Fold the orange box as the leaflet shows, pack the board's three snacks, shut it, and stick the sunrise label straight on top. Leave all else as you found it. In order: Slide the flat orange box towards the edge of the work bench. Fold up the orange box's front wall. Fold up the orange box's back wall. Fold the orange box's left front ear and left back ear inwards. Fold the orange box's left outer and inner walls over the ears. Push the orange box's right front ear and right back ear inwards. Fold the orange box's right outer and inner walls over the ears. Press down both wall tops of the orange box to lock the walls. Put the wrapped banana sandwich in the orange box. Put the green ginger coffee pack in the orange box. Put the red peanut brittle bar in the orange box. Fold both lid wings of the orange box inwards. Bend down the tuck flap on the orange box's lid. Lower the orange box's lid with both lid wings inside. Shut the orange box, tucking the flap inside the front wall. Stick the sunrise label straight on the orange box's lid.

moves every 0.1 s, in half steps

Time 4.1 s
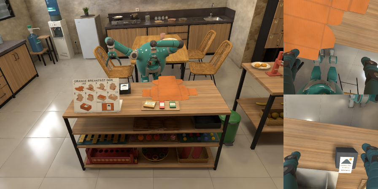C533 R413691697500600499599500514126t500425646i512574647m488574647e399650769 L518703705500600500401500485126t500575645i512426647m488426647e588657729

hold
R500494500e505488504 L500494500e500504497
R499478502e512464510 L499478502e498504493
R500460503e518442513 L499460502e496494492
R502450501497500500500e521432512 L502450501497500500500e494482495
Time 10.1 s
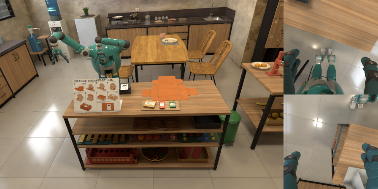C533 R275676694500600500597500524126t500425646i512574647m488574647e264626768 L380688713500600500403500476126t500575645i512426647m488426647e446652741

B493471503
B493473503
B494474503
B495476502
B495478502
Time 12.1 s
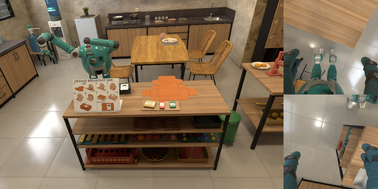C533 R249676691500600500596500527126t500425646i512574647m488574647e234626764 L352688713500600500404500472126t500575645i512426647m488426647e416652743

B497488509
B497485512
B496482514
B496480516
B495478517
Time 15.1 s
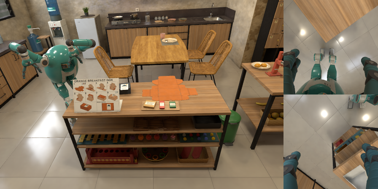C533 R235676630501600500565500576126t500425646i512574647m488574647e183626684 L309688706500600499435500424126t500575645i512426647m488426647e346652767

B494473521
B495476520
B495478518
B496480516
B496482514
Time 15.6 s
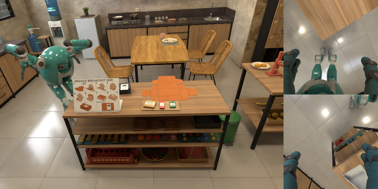C533 R236676623501600500560500580126t500425646i512574647m488574647e180626672 L305688704500600499440500420126t500575645i512426647m488426647e337652767

B496485512
B497487510
B498490508
B499493506
B499495504
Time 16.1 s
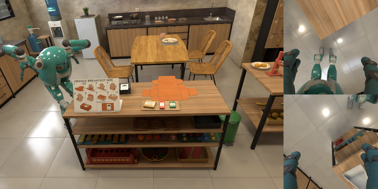C533 R237676619501600500557500582126t500425646i512574647m488574647e179626666 L303688702500600500443500417126t500575645i512426647m488426647e332652767

hold
hold
B500499501
B500497502
B500495503
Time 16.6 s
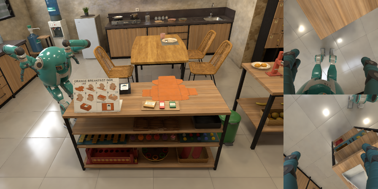C533 R237675619501600500557500582126t500425646i512574647m488574647e179626665 L303688702500600499444500417126t500575645i512426647m488426647e332652766

B500494503
B500493504
B500491505
B500490506
B500489507
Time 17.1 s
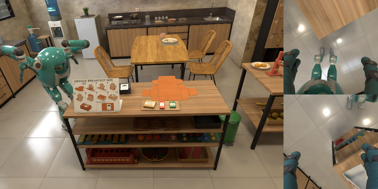C533 R237676615501600500555500583126t500425646i512574647m488574647e178626661 L301688699500600499446500416126t500575645i512426647m488426647e329652765

B500488507
B499487508
B499485509
B500484510
B500483510
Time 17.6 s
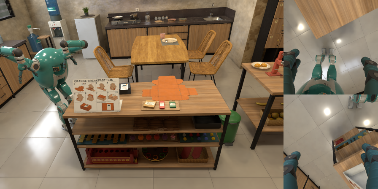C533 R238675610501600500553500585126t500425646i512574647m488574647e178626653 L299688696500600499448500415126t500575645i512426647m488426647e325652762

B500481511
B500480511
B500479512
B500478513
B500477514
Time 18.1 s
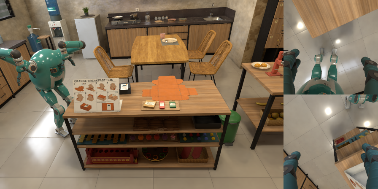C533 R239676602501600500549500587126t500425646i512574647m488574647e177626642 L296688691500600499452500412126t500575645i512426647m488426647e320652758

B500476514
B500475515
B500474516
B500473516
B500472517
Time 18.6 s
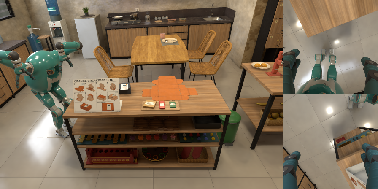C533 R241676592501600500544500590126t500425646i512574647m488574647e177626628 L294688684500600499457500410126t500575645i512426647m488426647e313652752

B500471517
B500470518
B500469518
B500468519
B500467519
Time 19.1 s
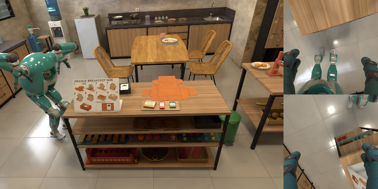C533 R245676578501600500536500593126t500425646i512574647m488574647e178626612 L290688674500600499464500407126t500575645i512426647m488426647e305652744

B500466520
B500466520
B500465521
B500465521
B500464522
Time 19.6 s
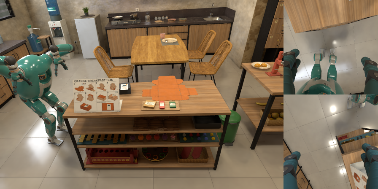C533 R250676565500600500529500596126t500425646i512574647m488574647e180626593 L287688664500600499472500404126t500575645i512426647m488426647e296652735

B500463522
B500462522
B501462522
B501462523
B500461523
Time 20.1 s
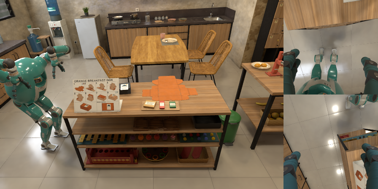C533 R257676551500600500521500598126t500425646i512574647m488574647e185626573 L285688653500600499480500402126t500575645i512426647m488426647e288652725

B500461523
B500461523
B500460524
B500459524
B500459524
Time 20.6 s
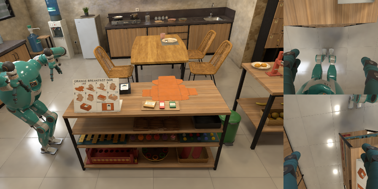C533 R265676536500600500512500599126t500425646i512574647m488574647e191626552 L284688641500600500489500401126t500575645i512426647m488426647e280652713

B500460524
B501460524
B501459524
B500459524
B500459524
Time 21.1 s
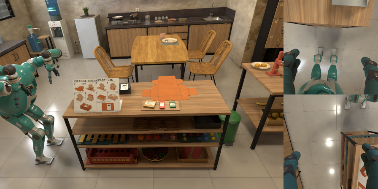C533 R275676523500600500502500600126t500425646i512574647m488574647e200626532 L284688628500600500498500400126t500575645i512426647m488426647e274652700

B500459524
B500459525
B500459525
B501459524
B501460523
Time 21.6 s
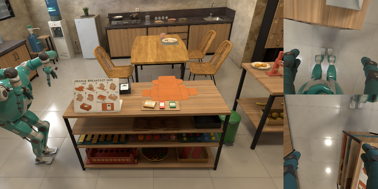C533 R286676510500600500493500600126t500425646i512574647m488574647e210626512 L285688616500600500508500400126t500575645i512426647m488426647e268652686

B500460524
B500460524
B500460523
B500461523
B500462523
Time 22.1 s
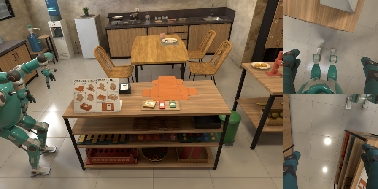C533 R298676499500600500484500599126t500425646i512574647m488574647e222626494 L287688604500600500517500401126t500575645i512426647m488426647e264652672

B500462523
B500462522
B500463522
B500463522
B501464521
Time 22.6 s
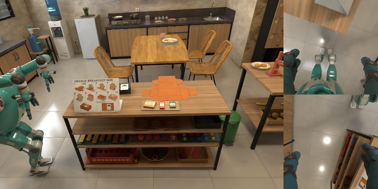C533 R309676489500600500476500597126t500425646i512574647m488574647e235626478 L290688593500600500525500403126t500575645i512426647m488426647e261652659

B501465521
B500465521
B500466520
B500467519
B500468519
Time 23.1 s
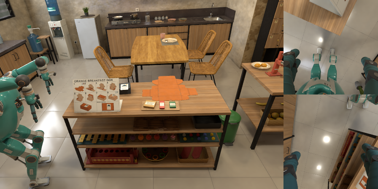C533 R321676481500600500468500595126t500425646i512574647m488574647e248626464 L294688584500600500532500405126t500575645i512426647m488426647e260652647

B500468519
B500469518
B500470518
B500471517
B500472517
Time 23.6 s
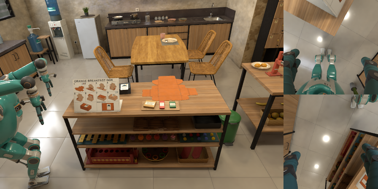C533 R331676476500600500462500593126t500425646i512574647m488574647e260626453 L297688576500600500538500408126t500575645i512426647m488426647e259652636

B500474516
B500475515
B500475514
B500476514
B500477514
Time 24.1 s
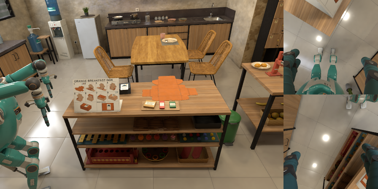C533 R341676471500600501457500590126t500425646i512574647m488574647e271626444 L301688569500600500544500410126t500575645i512426647m488426647e260652627

B500478513
B500480512
B500481511
B499482511
B499483510
